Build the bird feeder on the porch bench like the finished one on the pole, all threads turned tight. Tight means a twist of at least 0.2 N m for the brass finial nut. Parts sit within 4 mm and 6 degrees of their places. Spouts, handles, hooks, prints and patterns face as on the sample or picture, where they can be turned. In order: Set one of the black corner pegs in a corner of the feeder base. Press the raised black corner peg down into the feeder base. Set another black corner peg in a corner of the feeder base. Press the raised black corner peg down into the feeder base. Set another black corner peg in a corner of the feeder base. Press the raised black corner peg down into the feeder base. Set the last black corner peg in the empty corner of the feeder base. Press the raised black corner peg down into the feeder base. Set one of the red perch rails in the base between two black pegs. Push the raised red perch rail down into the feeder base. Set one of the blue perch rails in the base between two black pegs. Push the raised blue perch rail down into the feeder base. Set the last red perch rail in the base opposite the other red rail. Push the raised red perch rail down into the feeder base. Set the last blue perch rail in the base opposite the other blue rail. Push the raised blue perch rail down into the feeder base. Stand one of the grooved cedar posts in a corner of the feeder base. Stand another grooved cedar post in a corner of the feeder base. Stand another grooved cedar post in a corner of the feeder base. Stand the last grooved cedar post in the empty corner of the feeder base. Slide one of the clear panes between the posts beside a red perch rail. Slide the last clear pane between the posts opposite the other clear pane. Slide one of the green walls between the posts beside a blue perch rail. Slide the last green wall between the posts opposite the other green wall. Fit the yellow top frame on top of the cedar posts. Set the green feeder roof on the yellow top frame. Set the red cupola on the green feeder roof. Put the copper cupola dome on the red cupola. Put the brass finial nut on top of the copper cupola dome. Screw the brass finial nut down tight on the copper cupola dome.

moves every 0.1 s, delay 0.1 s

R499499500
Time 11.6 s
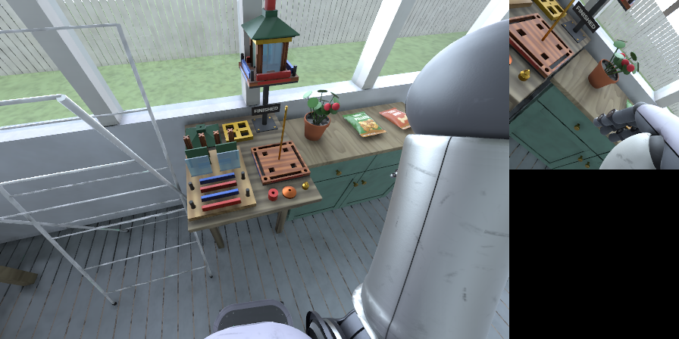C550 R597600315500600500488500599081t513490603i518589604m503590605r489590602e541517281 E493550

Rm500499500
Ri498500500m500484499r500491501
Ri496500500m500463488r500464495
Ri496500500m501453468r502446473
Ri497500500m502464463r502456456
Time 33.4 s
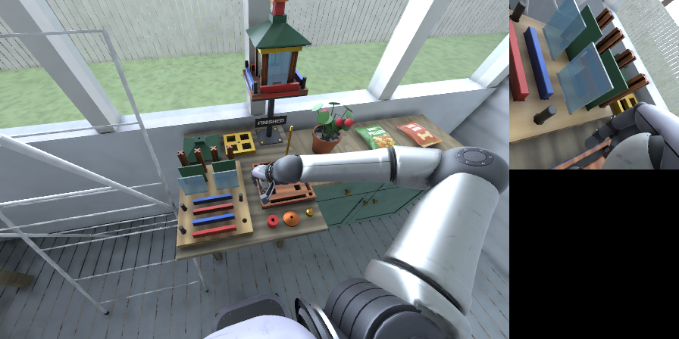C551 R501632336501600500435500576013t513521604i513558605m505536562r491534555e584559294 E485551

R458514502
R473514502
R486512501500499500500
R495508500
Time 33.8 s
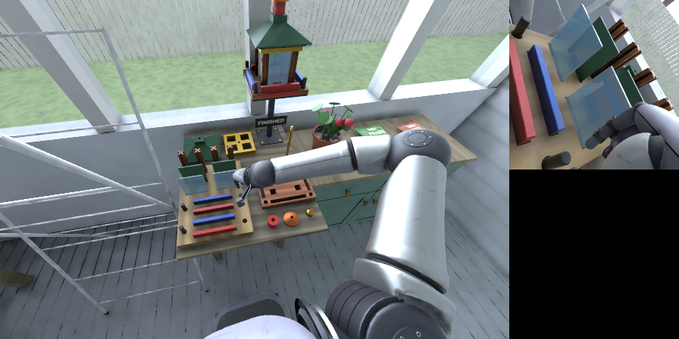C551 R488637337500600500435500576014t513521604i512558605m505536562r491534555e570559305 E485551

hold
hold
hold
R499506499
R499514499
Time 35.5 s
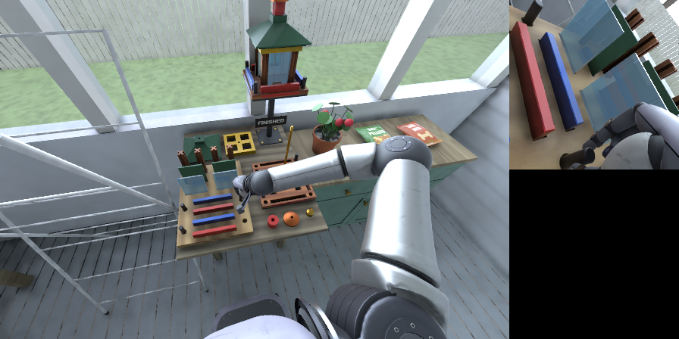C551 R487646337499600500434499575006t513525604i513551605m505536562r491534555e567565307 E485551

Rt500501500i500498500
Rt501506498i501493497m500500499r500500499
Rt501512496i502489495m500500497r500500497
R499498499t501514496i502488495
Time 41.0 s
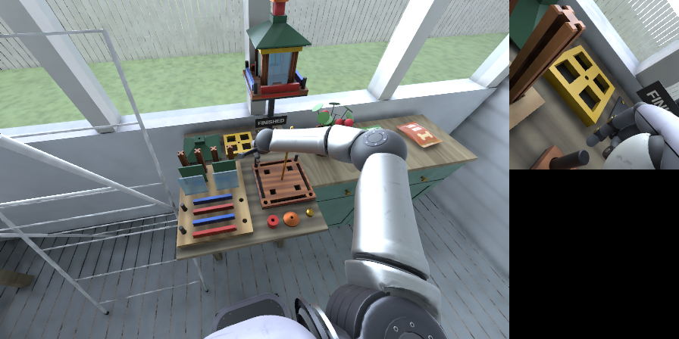C551 R501640378500600499481501598020t512517604i513562606m505536562r491534555e558563311 E485551

R502492487
R503497484
R502500486
R501504490
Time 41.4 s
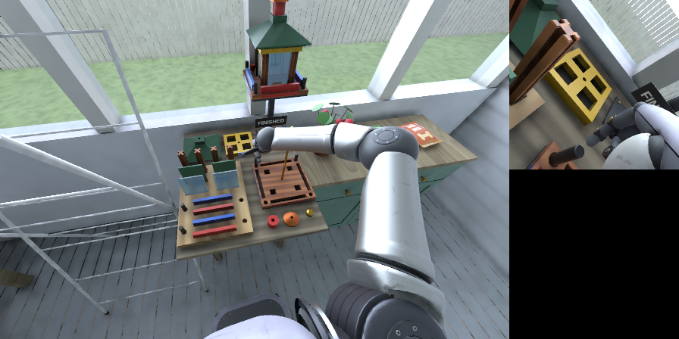C551 R502636374500600499480501598020t512517604i513562606m505536562r491534555e561561309 E485551

R500507495
R499509499
R499511499
R500513500499500499500
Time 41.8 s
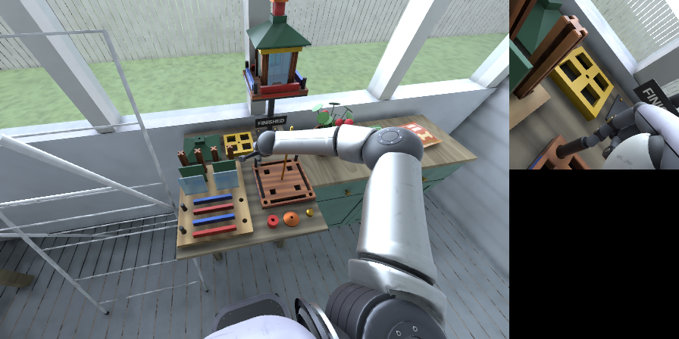C551 R502638373500600499481501598019t512517604i513561605m505536562r491534555e562561309 E485551

R501514499i500501500
R501515499
R501515499498501499500
hold
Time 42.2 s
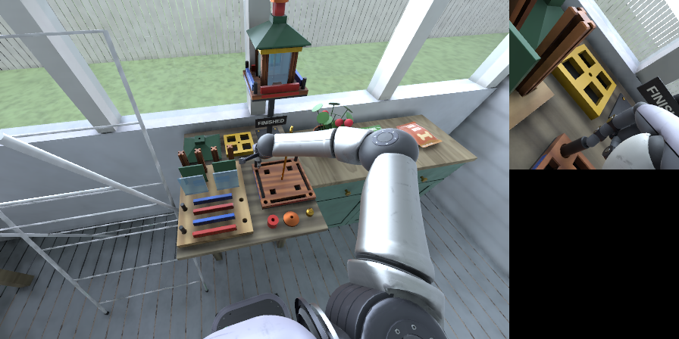C551 R502641373500600499480501598020t512517604i513561605m505536562r491534555e561563310 E485551

R501512499
hold
Ri500502501
hold
R501511498
R500509498498500499500i500503501
R500505498499500499500i500504501
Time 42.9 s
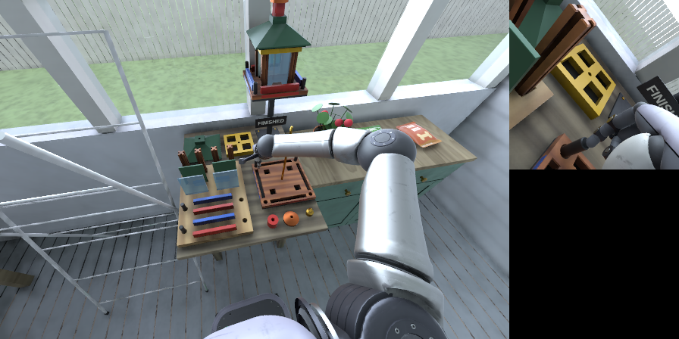C551 R502641374500600500481500598019t512517604i513560605m505536562r491534555e561563311 E485551

R500502499
R499499499500500500500i500504501
R499493499i500503501
R497485498e504496498
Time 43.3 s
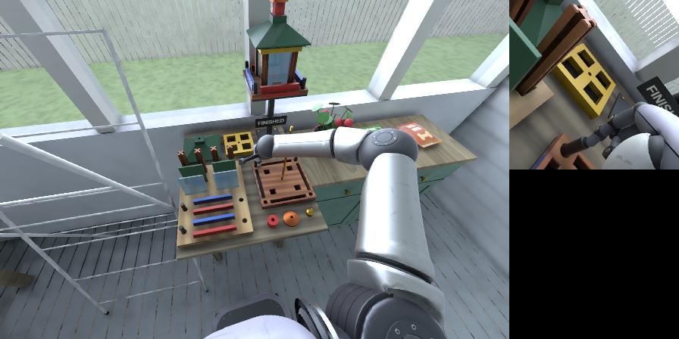C551 R502641373500600500481500598020t512517604i513562605m505536562r491534555e561562310 E485551

R491473492499497500500i500500501
R484465484499494501500i500498500
R477462476498488502500
R471464469498484502500i500498499
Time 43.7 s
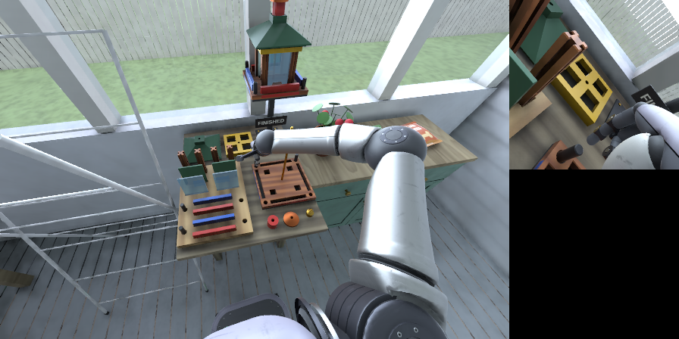C551 R500633370499600500478500598021t512517604i513564606m505536562r491534555e563559308 E485551

R467469463497482502500
R466475459497481503500t500504500i500496499e504490495
R466483455497481503500t500503500e502495497
R467490453497480503500t501507499i501492499m500500499r500500499
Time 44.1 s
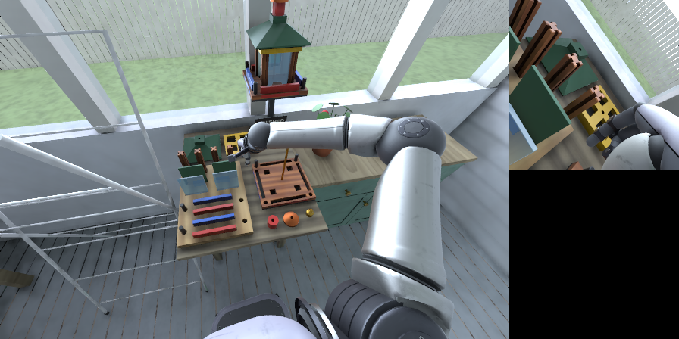C551 R489622358497600497459502591019t512517604i513561605m505536562r491534555e564553306 E485551

R468498451497480503500t501500500i500500501m500500501r500500501
R469504450497481503500t500505499i500496499m500501500r500500499
R469511450497481503500t499498500i499502500m500500501r500500501
R470515452497481503500t499499501
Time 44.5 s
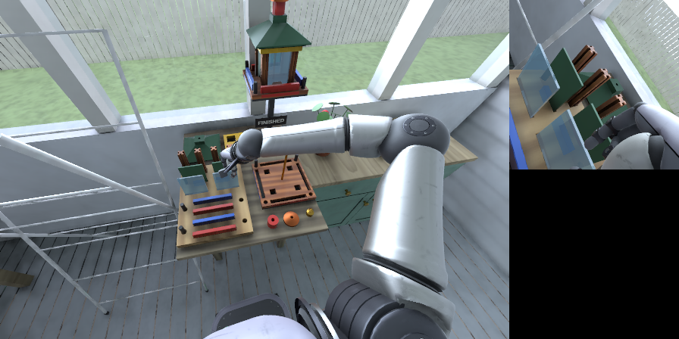C551 R478620341494600492438503578013t513521604i513557605m505536562r491534555e564552306 E485551

R468518454497480503500t500498501e483511510
R465519456497481503500
R461519459497481503500
R458518462497481503500
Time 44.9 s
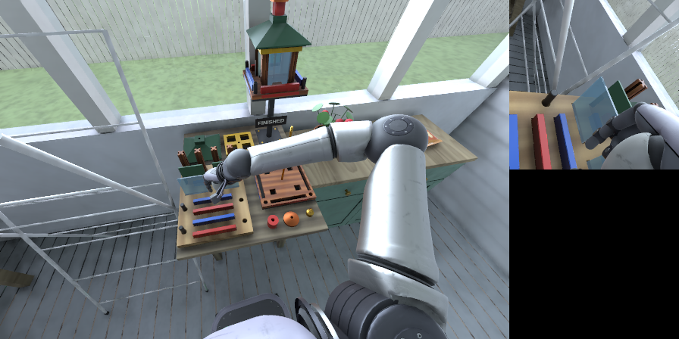C551 R466626325493599487421503561014t512520605i513558605m505536562r491534556e558555309 E485551

R455517466497481503500
R454516470497482503500
R457516476498486503500e460516507
R463516481499490502500
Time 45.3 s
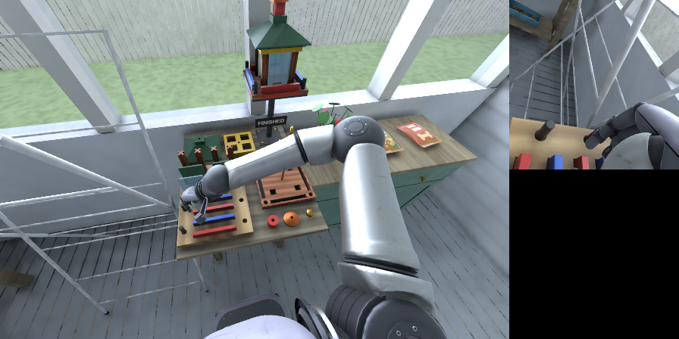C551 R451632312494598482409502541014t513520605i513558605m505536562r491534556e544558313 E485551

R474515488
R485513493500498501500
R494508497
R498504498
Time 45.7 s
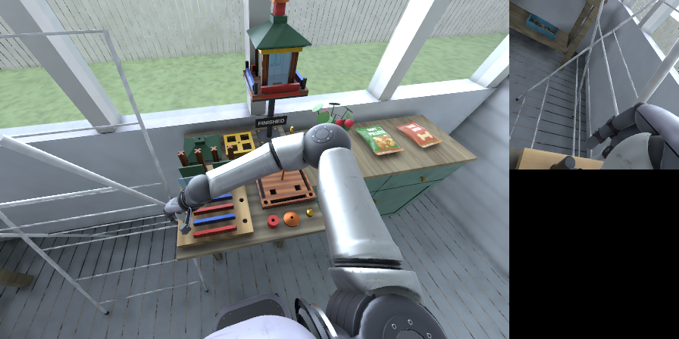C551 R441638307494598481405501533014t513520605i513558605m505536562r491534556e534563314 E485551

hold
R500500499
hold
R500501500
R500507500
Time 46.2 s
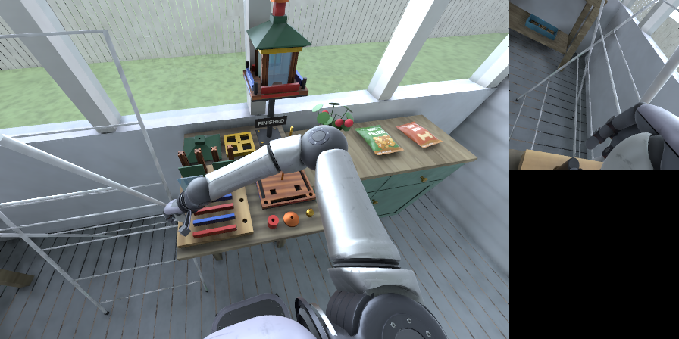C551 R441639307493598481406500533014t513520605i513558605m505536562r491534556e533564314 E485551

R500513499
R501517499500499500500
R501517499
R501512500
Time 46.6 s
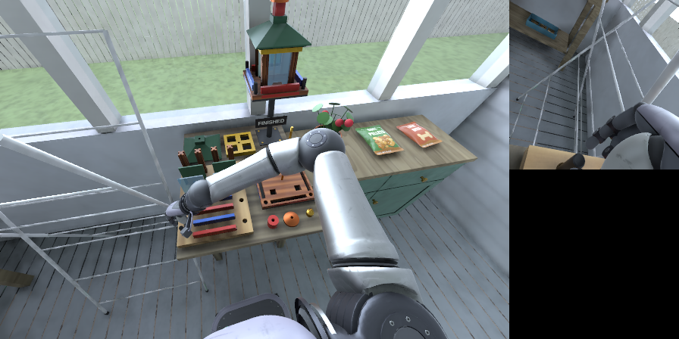C551 R441643307493598480405500533014t513520605i513558605m505536562r491534556e532567315 E485551

hold
hold
Rt500505500i500497501
R499499499t500506500
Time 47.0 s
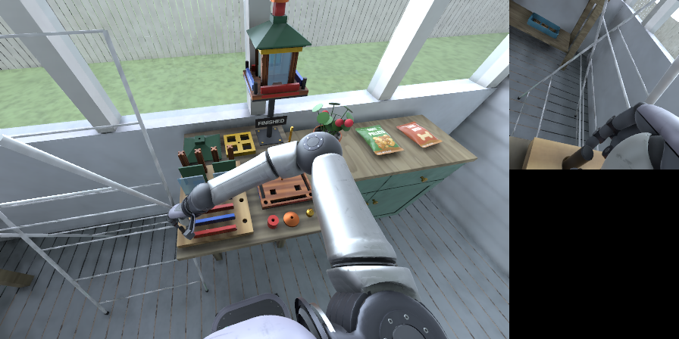C551 R441646307493598480405500532014t513520605i513558605m505536562r491534556e532569315 E485551

Ri500496500
Rt500505500i501493500
Rt500505500i501493500
hold
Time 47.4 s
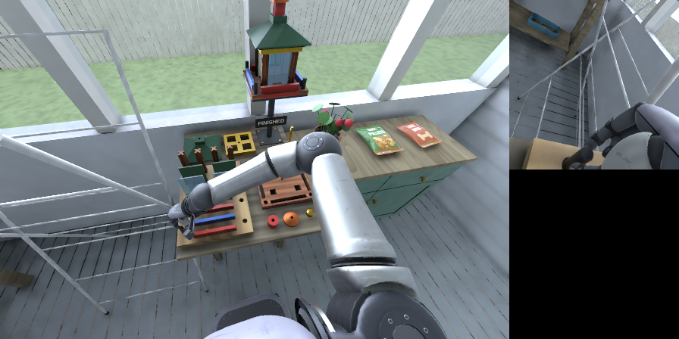C551 R441646307493598480405500532006t513526605i513554606m505536562r491534556e532569315 E485551

Rt500502499i500497499
R500500499t501507497i501492497m500500499r500500499
Rt501513495i502487495m500500497r500500497
Rt501515495i502486495
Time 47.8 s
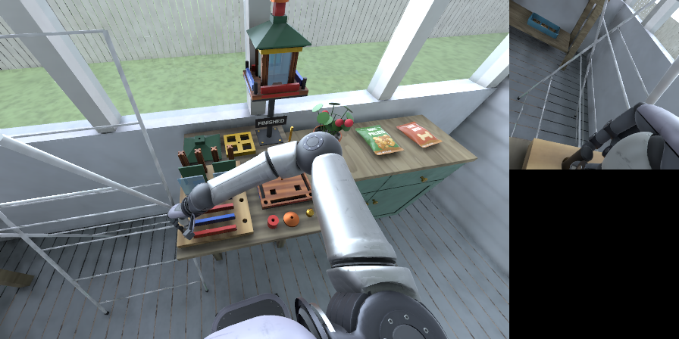C551 R441646307493598480405500532003t513528605i513550606m505536562r491534556e532569315 E485551

R500498499t501512496i502489496m500500497
R500492499t501507498i501493498m500500497r500500498
R500485500t501505498i501494498r500500498
R505476502m500500497r500500498
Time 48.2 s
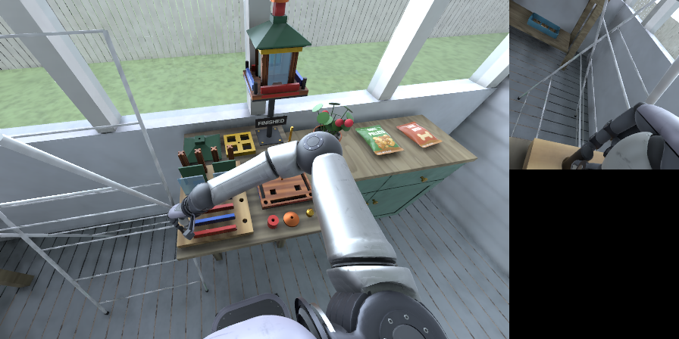C551 R441645307493598480405500532002t513528604i513550605m506536559r491534553e532568315 E485551

R513470504r500500498e519481498
R530470509500501500500m500500498r500501498e537482497
R545475515500502500500
R557482519500505500500
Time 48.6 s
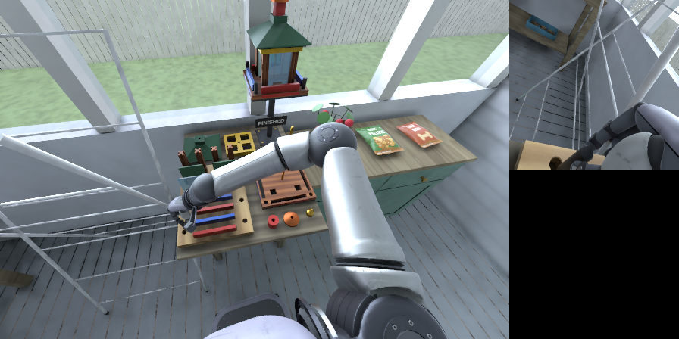C551 R446636308493598481405500532003t513528604i513550605m506536556r491534550e539562314 E485551

R561489520500508500500t501508498i501493498m500501499r500501499
R563494520500510500500t501510498i501492498e563497480
R563497520499510499500t501511497i501490497m500501498r500501498e561503476
R564500519499510499500t501512497i502488496e558507472
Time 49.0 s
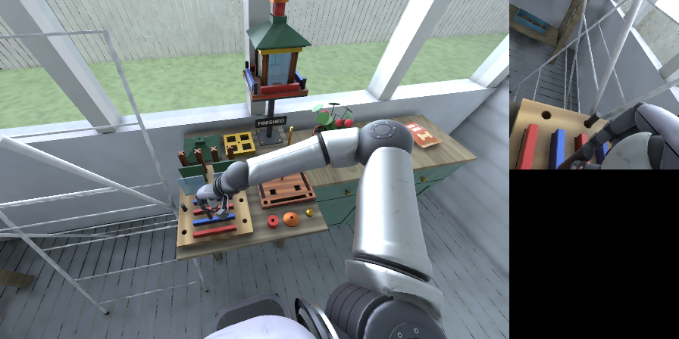C551 R466631316491598482408499540003t513528604i513550605m506537555r491535549e560558309 E485551

R564501519500511499500t501513496i502487495e555510468
R564503519500511500500i502486494e552512464
R564504518500511499500t501511496i502488495m500500499e548516461
R563505519500510499500t501507498i501493498
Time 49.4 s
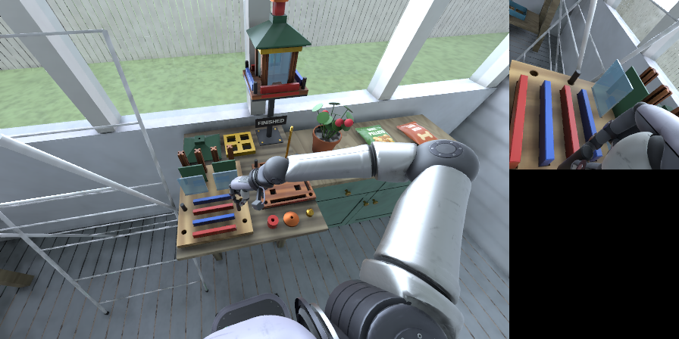C551 R489631323489598482415500552002t513529604i513549605m506538553r491536547e580561298 E485551

R563505518500510499500t501506498i501495498
R564504519500511500500m500500501
R564504519500511500500i501494498r500500501
R564503519500511499500
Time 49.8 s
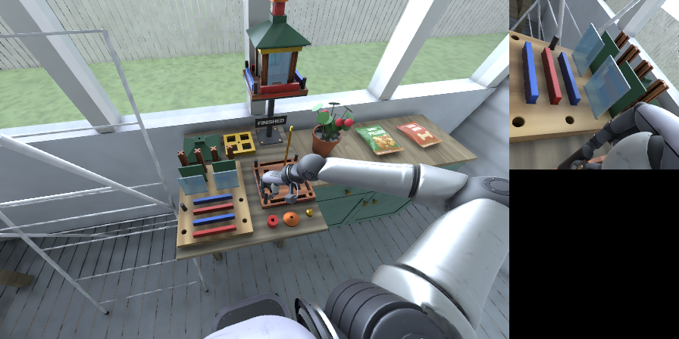C551 R512633330487598484422500563003t513528604i513550605m506538553r491536547e595568283 E485551

R563503519500510499500m500500501
R562503519500509499500t501505499
R560505519500507500500
R554506517500505500500
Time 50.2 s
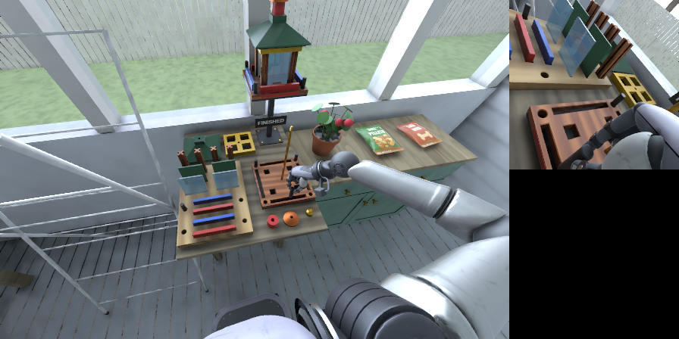C551 R535634337485598486431500572003t513528604i513551605m506538554r491536548e602575270 E485551

R544508514t501507498i501492498
R529511509t501509497i502491497
R515512505500500499500t501511497i502490497m500500499r500500499
R505509502t501509497i501491497
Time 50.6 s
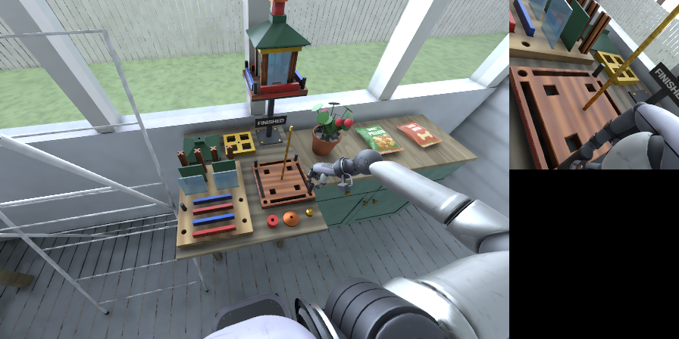C551 R552637343484598486434500575003t513528604i513550605m506538554r491536548e603577266 E485551

Rt500506498i500494498
hold
Rm500500501r500500501
hold
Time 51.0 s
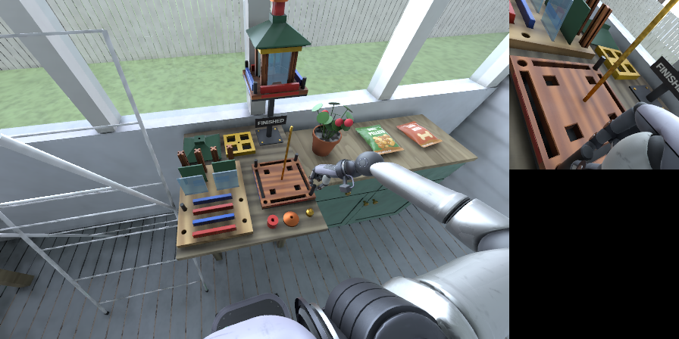C551 R554640343484598486434500575003t513528604i513550605m506538553r491536547e603577267 E485551

hold
R499501500500500501500
R499502500501500502500
R500504500
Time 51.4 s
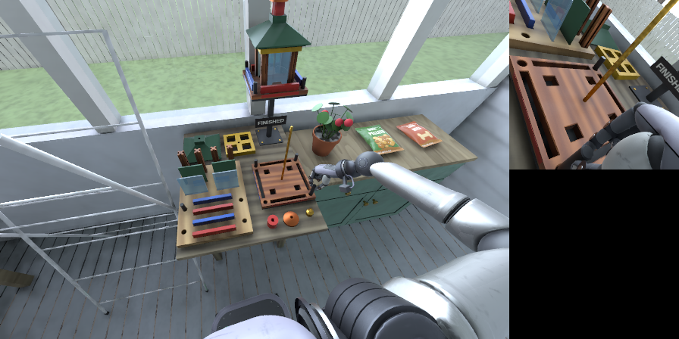C551 R554640343484598486434500575003t512528604i513550605m506538554r491536548e603577267 E485551

R500505500
R500506500
R499505499
R499503499
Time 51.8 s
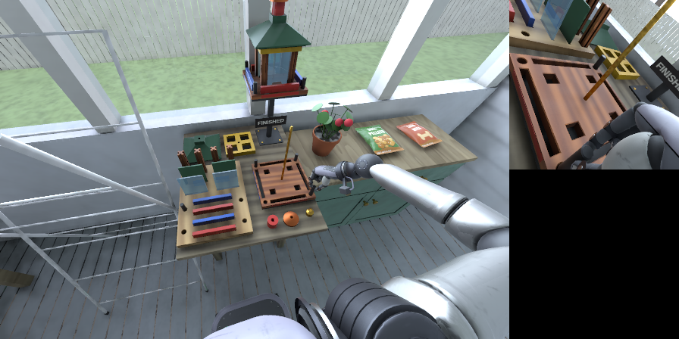C551 R554642344482598487434498575003t513528604i513550605m506538554r491536548e603577267 E485551

Rt501507498
Rt501508498i501492498
Rt502509497i502490497m500500499r500500499
Rt502511497i502489496
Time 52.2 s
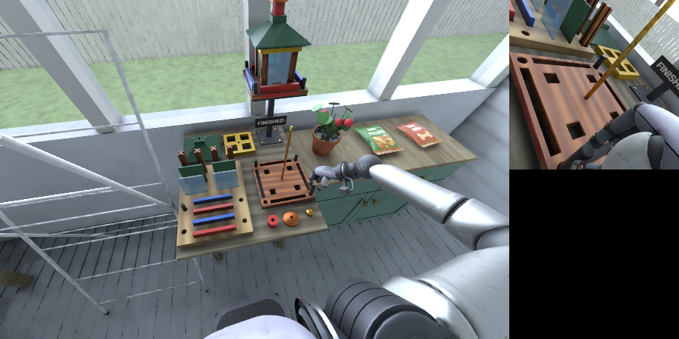C551 R554642344482598487434498575003t513529604i513550605m506538554r491536548e603577268 E485551

Rt501512496i502487495
R499500499t501513496i502486495
R499499499t501510497i502490497
Rt501503499i501497499
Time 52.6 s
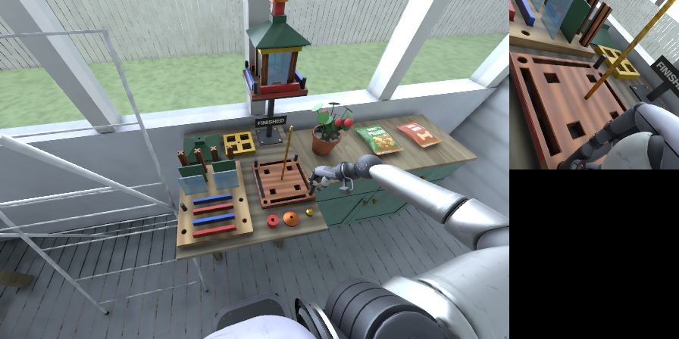C551 R554642344482598487434498575002t513529604i513549605m506538553r491536547e603577268 E485551

Rt500499500i500501500
Rt500498500i499502500
Rt500497500i499503500
Rt500496500i500504500
R499499500t500491500i500509500m500500502r500499504
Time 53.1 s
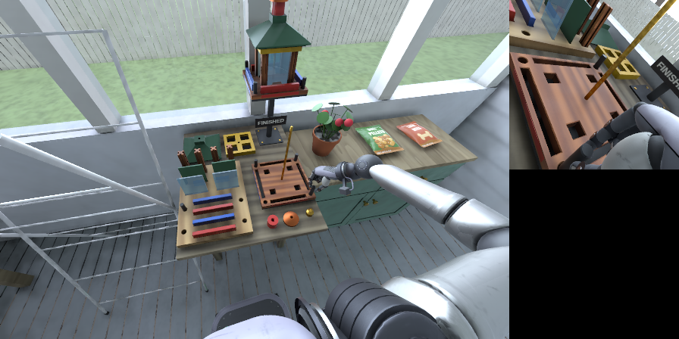C551 R554642343483598487434498575006t513526604i513552605m506538553r491536547e603577267 E485551

Rm500499506r500498505
Rm500498506r500498506
Rm499499506r500499504
Rm499500504r500500503
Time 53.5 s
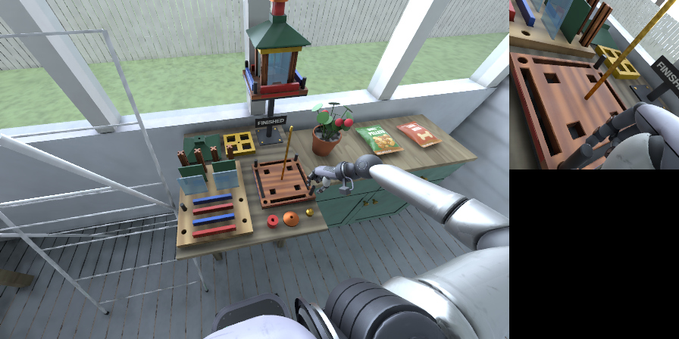C551 R554642344483598487434498575018t513518604i513560605m506536558r491534552e603577267 E485551

hold
hold
R499495500r500500501
R499490500
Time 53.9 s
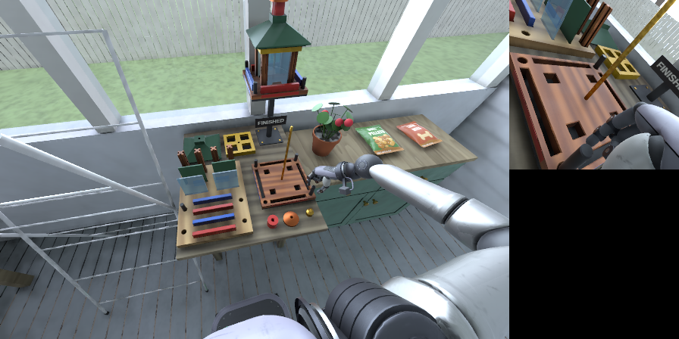C551 R554642344483598487434498575019t513518604i513561606m505536562r491534555e603577267 E485551

R499485499
R500484498
R503487494
R506492490
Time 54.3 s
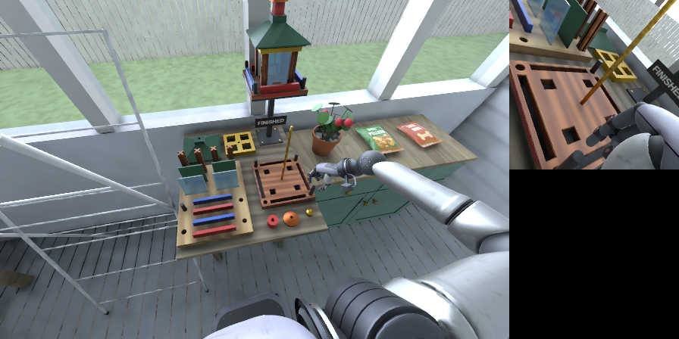C551 R554637343482598487434498575019t513517604i513561606m505536562r491534556e603577266 E485551

R508497488
R507500489
R504504493
R501507497499500500500
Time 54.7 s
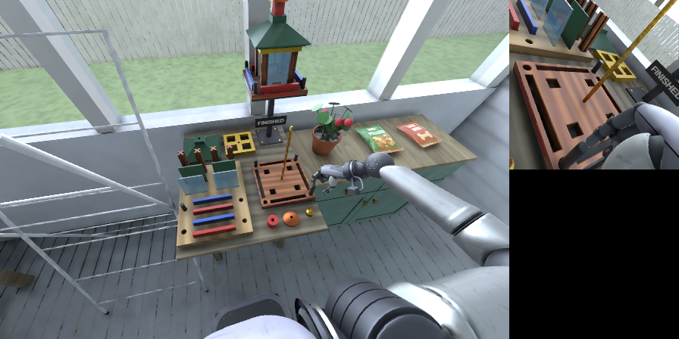C551 R557636340482598487434498575019t513517604i513561606m505536562r491534556e604580261 E485551

R500509499
R500511499
R500513499i499501500
R500514499
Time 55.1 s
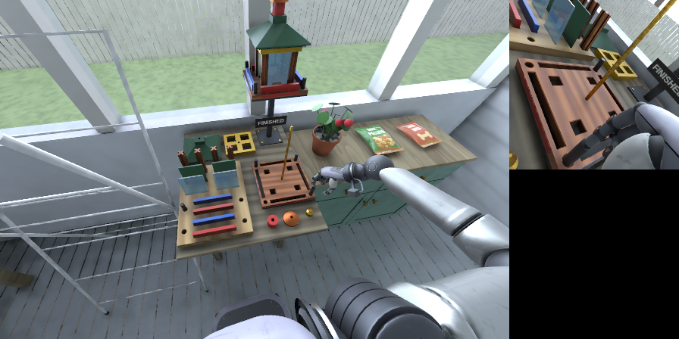C551 R557639340482598487434498575019t513517604i513561605m505536562r491534556e604581261 E485551

R500515499
R500515499498500499500
R500513499
hold
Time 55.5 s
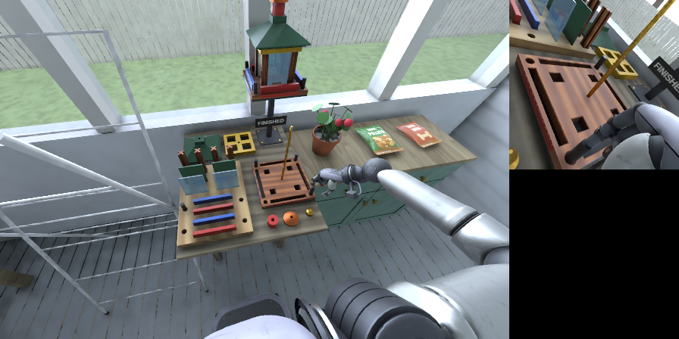C551 R557641340481598488434497575019t513517604i513561605m505536562r491534556e604580262 E485551

R501511498497499498500
hold
hold
R500508498498500499500
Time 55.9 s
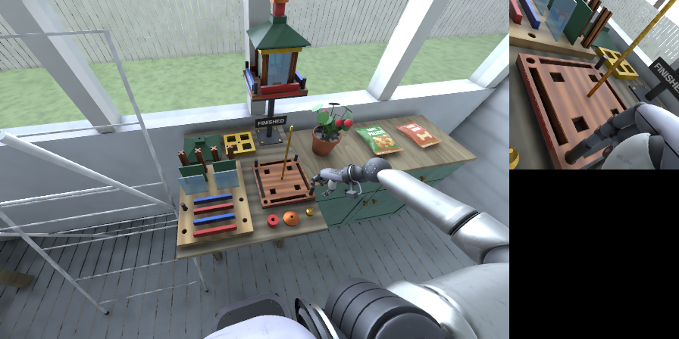C551 R557641341482598488434497575019t513517604i513562605m505536562r491534556e604580263 E485551

R499505499i500501501
R499502499499500499500
R498499500500500500500
R496494499
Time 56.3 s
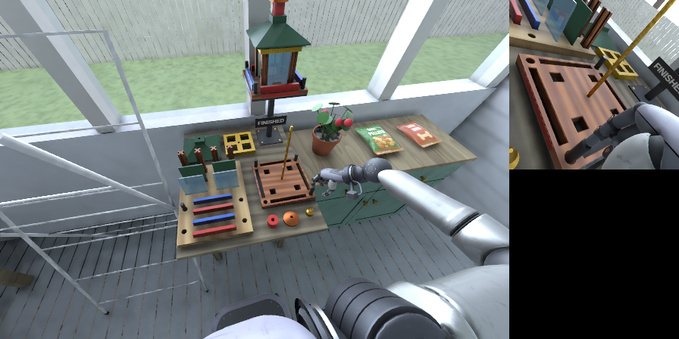C551 R557641340482598488434497575019t513517604i513562605m505536562r491534556e604580261 E485551

R492489499
R480486498i500499500
R466486496500500499500
R451489494
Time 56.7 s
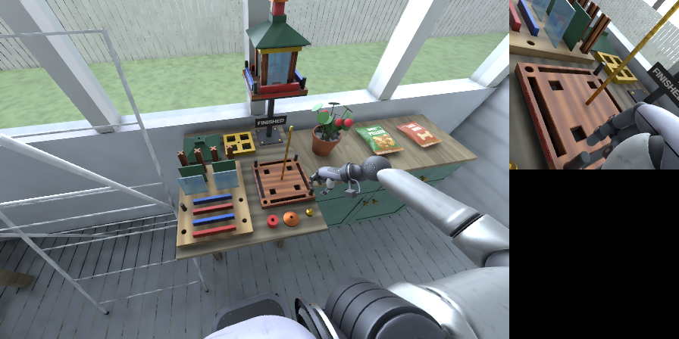C551 R553637339481598488434496575019t513517604i513562606m505536562r491534556e604581260 E485551

R441491493501500498500
R436494492502500498500
R434496492502500497500t500503501i500496500
R434497492502500497500t500503500i500495499
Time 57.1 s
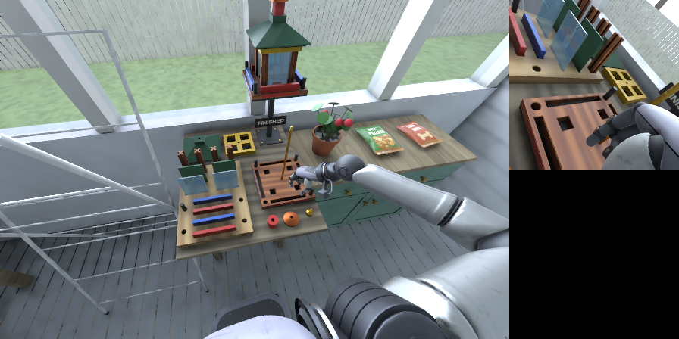C551 R533634337484598490434497575019t513517604i513562606m505536562r491534556e603576268 E485551

R434497493502500497500i500497500
R434498494502500497500t500504499i500495499e467478551
R433498495502501497500t500508498i501491498m500500498r500500498e460482552
R433499496502501498500t499500500i499500500m500500501r501500500
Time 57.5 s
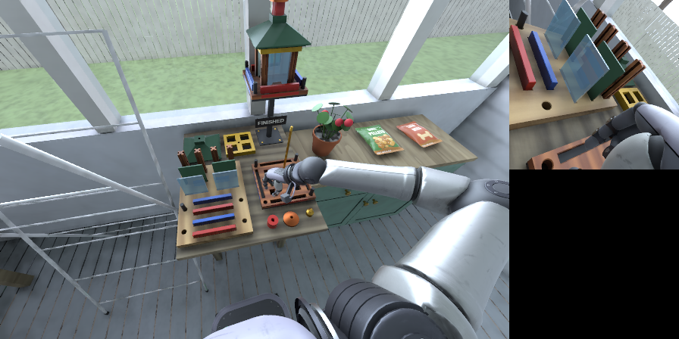C551 R510634335489599492434499575012t513521604i513557605m505536562r491534556e594567284 E485551

R433499497502501498500i499503501m500500501r500500501
R434500498502500497500i499505501r500500501
R434500498503500497500t500498501
R434500496503500497500
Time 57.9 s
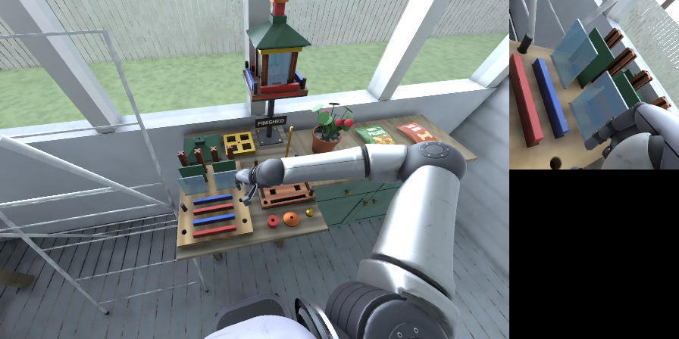C551 R487634334493600494434499575013t512521604i513557605m505536562r492534556e576563302 E485551

R434499493503501497500
R434499491502500497500
R435500490502500497500e436505515
R436501489502500497500
